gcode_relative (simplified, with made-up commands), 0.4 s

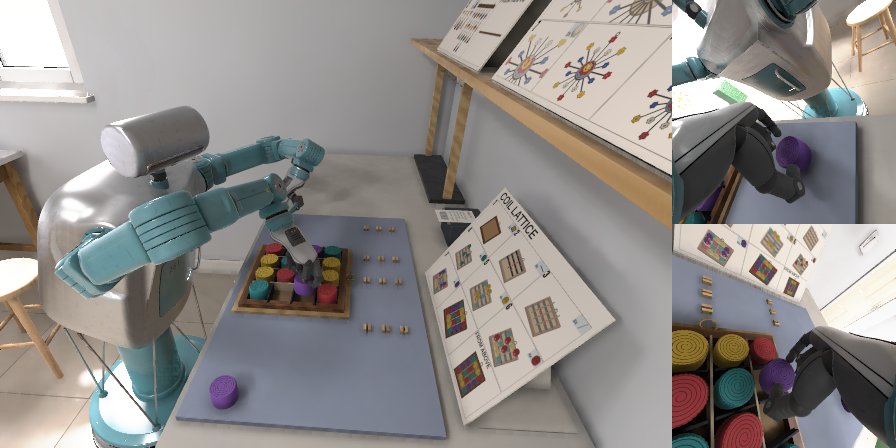R 558 -120 72, 0 0 -100, 72 -69 0, 25, tips 17 19 107, 17 74 108, 6 44 63. L 428 222 44, 0 0 -100, 69 73 0, 33, tips 16 -14 109, 15 -80 110, 6 -43 74. Base. Camera 690 -771 616, -8 86 -51, 100 10 1

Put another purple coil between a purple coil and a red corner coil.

T1 G91 G1 X0.1 Y-0.2 Z-26.7 A0.0 B0.0 C0.0 S9.6
T2 G91 G1 X0.3 Y0.2 Z-5.6
